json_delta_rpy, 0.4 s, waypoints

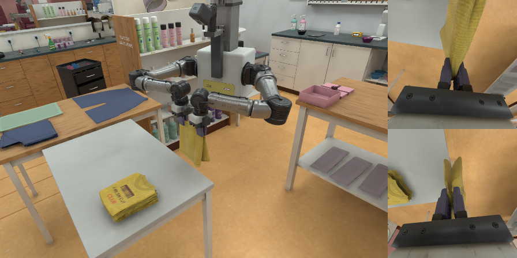R 454 -4 240, 0 0 -100, -95 31 0, 9. L 498 132 239, 0 0 -100, -95 32 0, 9. Base. Camera 1312 659 831, -71 -49 -51, -55 84 -5

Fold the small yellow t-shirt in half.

{"right": {"position": {"x": -0.3, "y": 0.5, "z": -30.0}, "rotation": {"roll": 0.0, "pitch": 0.0, "yaw": -0.2}, "grip": 0.05}, "left": {"position": {"x": -0.3, "y": 0.4, "z": -30.0}, "rotation": {"roll": 0.0, "pitch": 0.0, "yaw": -0.1}, "grip": 0.06}}
